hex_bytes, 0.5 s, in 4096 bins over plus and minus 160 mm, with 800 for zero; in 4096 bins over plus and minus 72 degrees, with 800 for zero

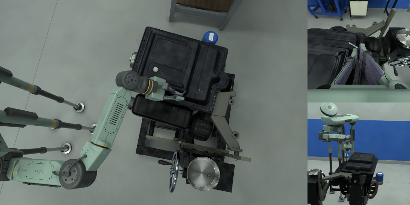R 102 855 173, 81 58 -12, -15 0 -99, 4. Camera 1885, 0 99 17, 100 0 0

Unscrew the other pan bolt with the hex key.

7EA7D07F85DC80097DFFF
